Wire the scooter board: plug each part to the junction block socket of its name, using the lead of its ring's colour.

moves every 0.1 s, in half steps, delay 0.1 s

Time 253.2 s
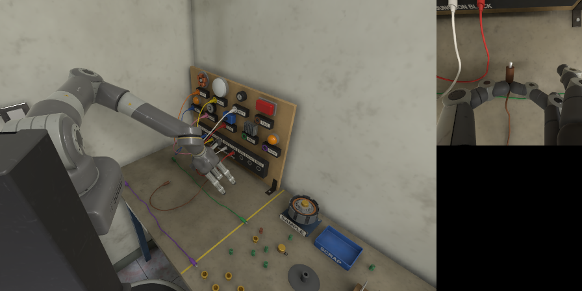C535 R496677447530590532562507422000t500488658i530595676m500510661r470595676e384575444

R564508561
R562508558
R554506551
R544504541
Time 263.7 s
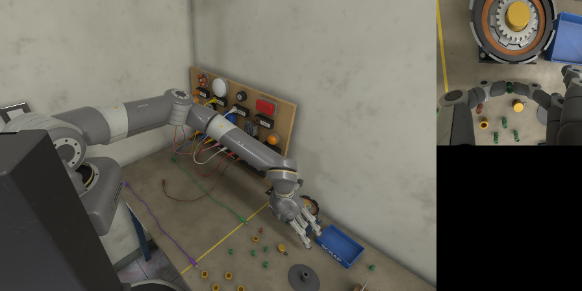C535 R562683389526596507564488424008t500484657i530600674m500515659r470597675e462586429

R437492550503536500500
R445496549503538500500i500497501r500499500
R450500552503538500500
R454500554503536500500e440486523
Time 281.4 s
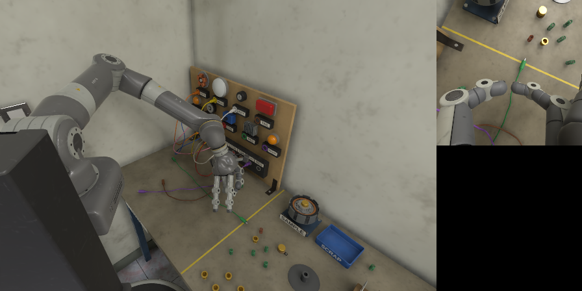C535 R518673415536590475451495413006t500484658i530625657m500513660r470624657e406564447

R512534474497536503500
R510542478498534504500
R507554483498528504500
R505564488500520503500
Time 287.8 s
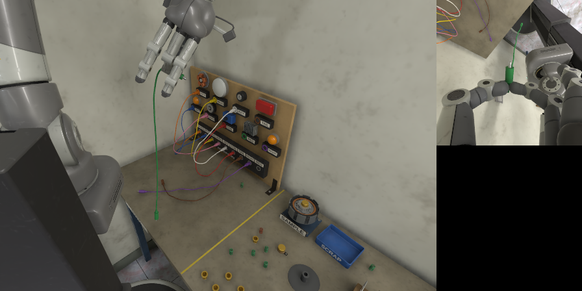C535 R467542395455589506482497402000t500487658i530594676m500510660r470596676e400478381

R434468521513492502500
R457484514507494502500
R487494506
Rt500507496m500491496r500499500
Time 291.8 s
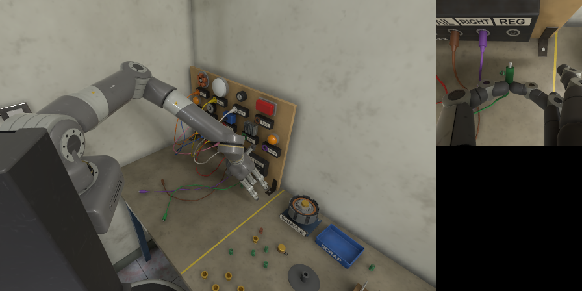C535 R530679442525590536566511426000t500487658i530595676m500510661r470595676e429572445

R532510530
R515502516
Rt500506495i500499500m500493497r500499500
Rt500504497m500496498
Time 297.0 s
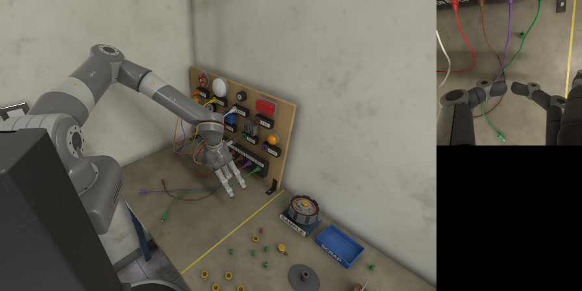C535 R498668436510598518557509419005t500484657i530620661m500513659r470620661e406556446

R410504510476514527500t500500501i500505496m500500501r500505496
R409506511476516524500m500503502
R404508513477518523500i500509492e465488494
R401508512479520521500i500505496e469486492
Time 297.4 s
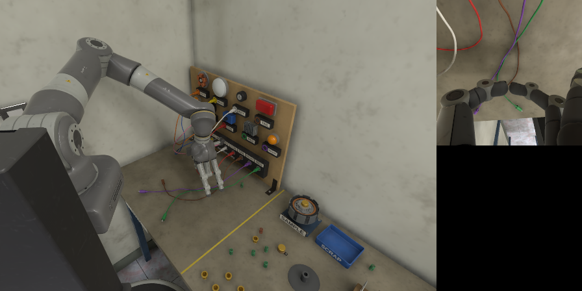C535 R479668437493600500547504412003t500485657i530620661m500511659r470623658e398551444

R403508511480524520500i500503497e475484493
R402508510483526520500e478484493
R402512510487528519500
R403514508489528518500
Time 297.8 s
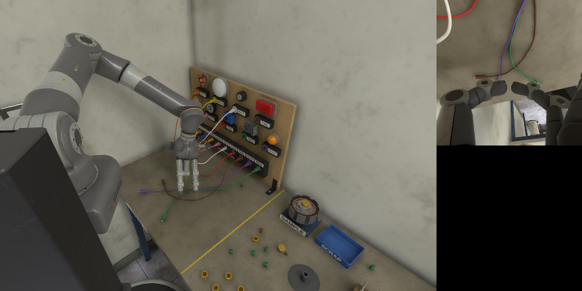C535 R454670439475596488527495404006t500484658i530624657m500513660r470625657e389547442

R405518507489528518500
R406524506493528517500
R409534509496524514500e486498496
R415546506498518510500e477512499
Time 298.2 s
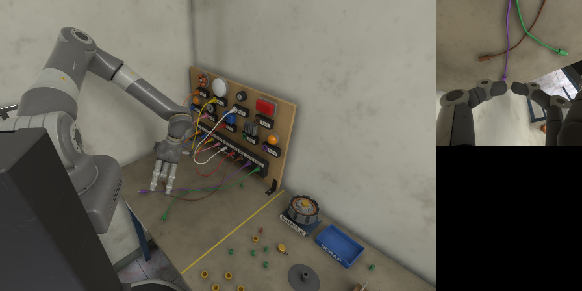C535 R435674440463592488509491401006t500484658i530625657m500513660r470625657e388544441

R435558504498512504500e481528503
R456562504500508500500e486536505
R479554503e498536507
R493538501e500530506
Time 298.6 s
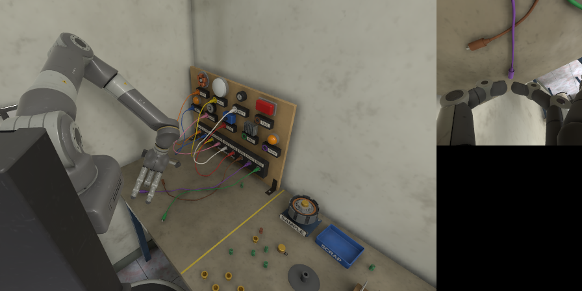C535 R419688441458590491499490401006t500484658i530625657m500513660r470625657e384551442

R499520501
hold
hold
hold
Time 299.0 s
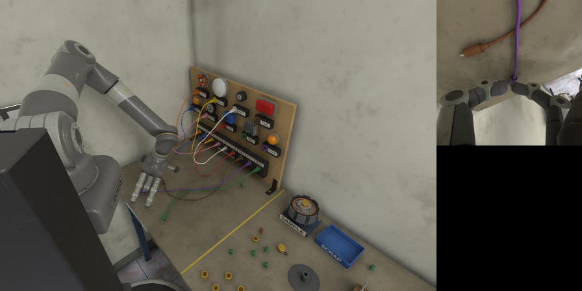C535 R418692442458591491499490400006t500484658i530625657m500513660r470625657e384554442

hold
hold
R500500497
hold
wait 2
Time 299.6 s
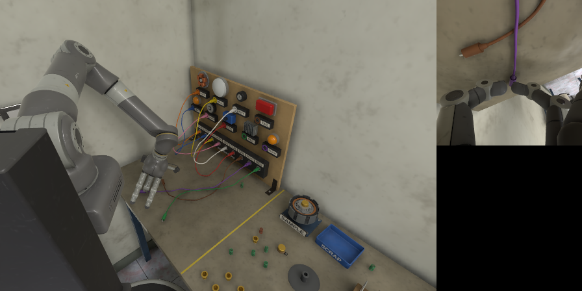C535 R419692441458591492499490400006t500484658i530625657m500513660r470625657e384554442

R503506495499500490500
R505510490500500479500
R501510489499500474500
R501510489499500474500
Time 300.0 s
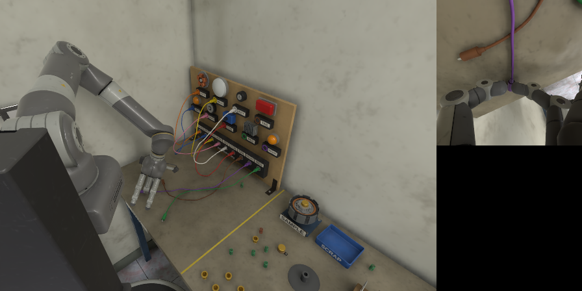C535 R419693440470595491498490401006t500484658i530625657m500513660r470625657e375554439

R502516493500500484500
R500520497
R496520501
R490514501
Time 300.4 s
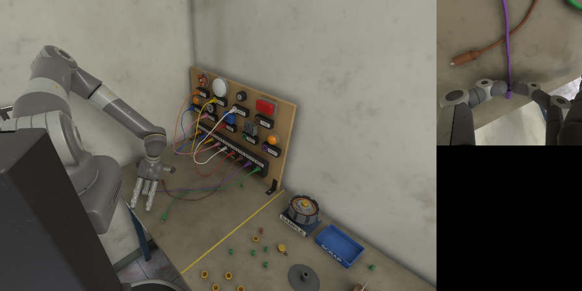C535 R419697439476597491497490401006t500484658i530625657m500513660r470625657e370557438

R486508499
R486506499
R490504501
hold
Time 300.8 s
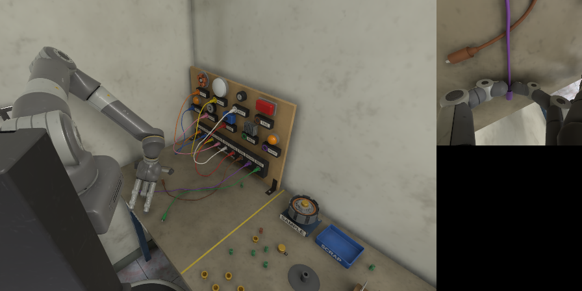C535 R417698439477597491497490401005t500485657i530625657m500513660r470625657e368557437

hold
Rt500502502m500496500
Rt500503501m500495500
Rt500503501m500499500
Rt500499500i500499501m500498498r500499501
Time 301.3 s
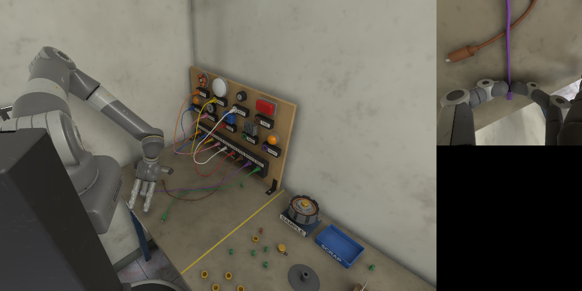C535 R417698439477597491497490401003t500487657i530625657m500512661r470625657e368557437

Rt500501499i500495505m500495496r500495504
Rt500500499i500493506r500493506
Rt500502500i500493506m500495498r500493506
Rr500493506
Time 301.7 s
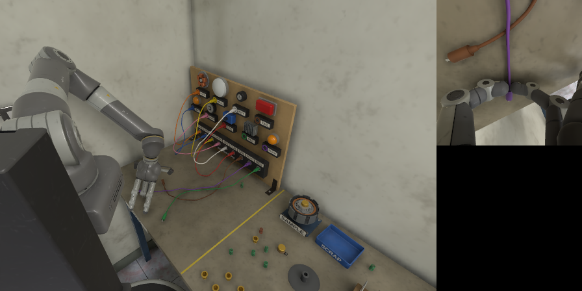C535 R417698439477597491497490401002t500487656i530622660m500512659r470621660e368557437

Rt500502500i500496503
R499500499i500496503m500495498
R501484499t500503499i500495504
R507464499t500504498i500494504m500494497r500499501
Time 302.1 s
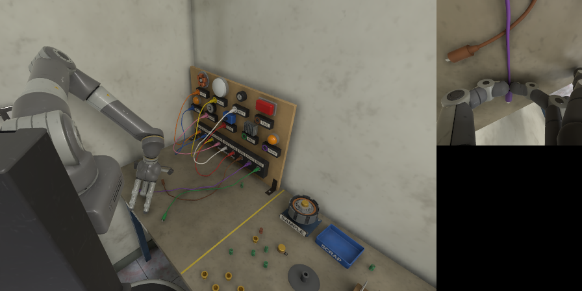C535 R417698439477597491497490401000t500487657i530615665m500510659r470615666e368556437

R523442499497502500500t500505498i500494504m500493497r500497502e503462495
R540430497496508501500t500503499i500494504m500496499r500496503e518456500
R558432496494518502500i500493504m500495498e542458508
R571438496493528504500t500504498i500493504m500494497r500496503e564464515
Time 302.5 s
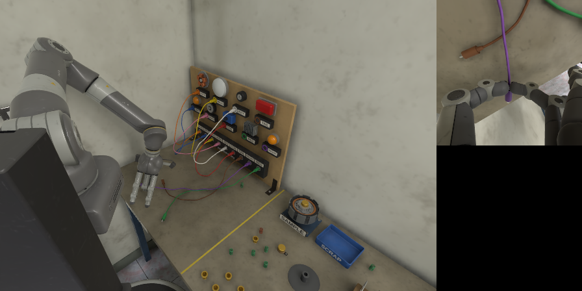C535 R422687439476597490494489401000t500487657i530609669m500510660r470612667e370549436

R573452495493534504500t500505497i500494503m500493496r500497502
R565464496493536501500i500494503m500492496
R558472496493536501500t500506496i500494503m500491495
R555476499494536500500t500507496i500494503m500490494
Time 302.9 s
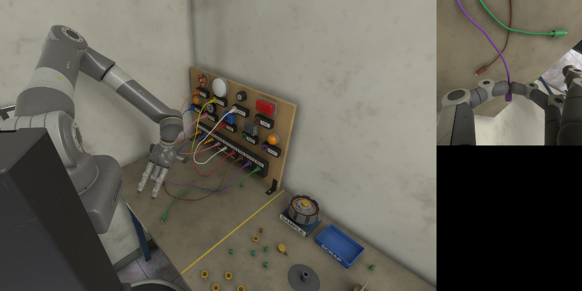C535 R439675438472596492467483407000t500487658i530601674m500510660r470607671e387541440

R557478498493536498500i500495502
R557478495493538498500m500489494r500502499e545494506
R555480496493538498500
R555482496495536497500
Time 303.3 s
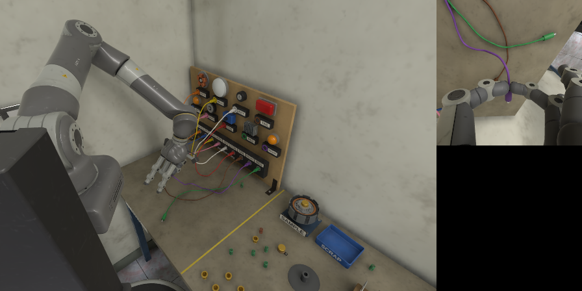C535 R450670437471596495445479419000t500487658i530595676m500510660r470606672e395539441

R555480496495536497500
R555480496493536495500
R555482496495536494500
R554484495496536493500
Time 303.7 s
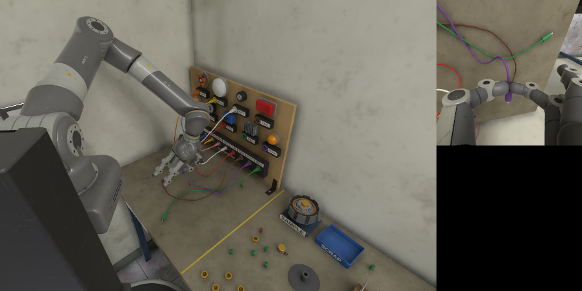C535 R462666437472596498424477439000t500487658i530595676m500510660r470608670e404537441

R554484495498536494500
R554482495498536494500e527496497
R553482493498536491500e521498497
R549484494498536491500e519494497
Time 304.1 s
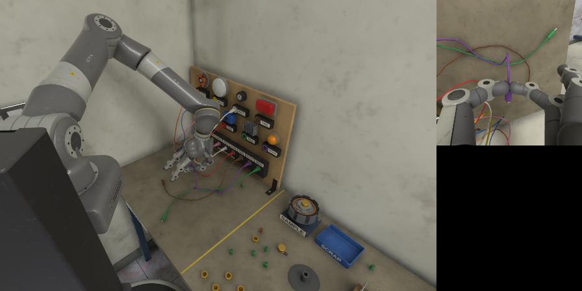C535 R476662436478597504408480467000t500487658i530595676m500510660r470608670e412535441

R550482496501536492500e520492496
R551484495501536492500e520494496
R550484493501536492500e517494495
R549484494501536492500
